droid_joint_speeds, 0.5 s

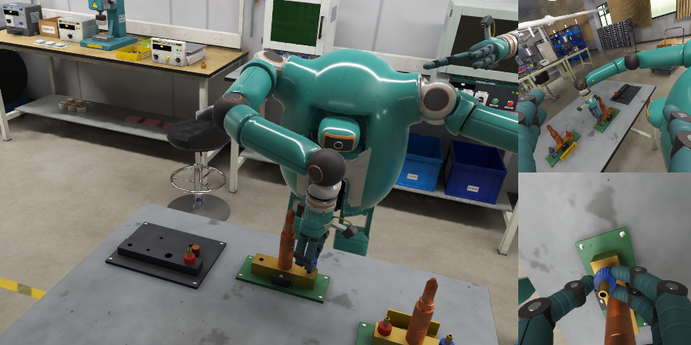R joints 97 22 -73 66 -89 92 -102, 506 28 76, -8 -2 -100, 96 -25 -7, 15, tips 0 -18 145, 12 15 145, -12 13 145. L joints 40 74 90 144 -39 93 -64, 133 241 449, 67 -72 -19, -73 -59 -34, 126, tips 0 75 145, 12 -74 147, -12 -74 147. Torso joints 470. Base. Camera 1267 120 681, -85 -25 -47, -31 95 6

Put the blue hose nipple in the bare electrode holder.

[-0.02, -0.02, -0.01, -0.04, 0.00, -0.01, -0.02, 1.00, 0.000, 0.000, 0.000, 0.000, 0.000, 0.000, 0.000, 0.000, 0.000, 0.00, 0.00, 0.00, 0.00, 0.00, 0.00, 0.00, 0.00, 0.000, 0.000, 0.000, 0.000, 0.000, 0.000, 0.000, 0.000, 0.000, 0.000, 0.000, 0.000, 0.000]
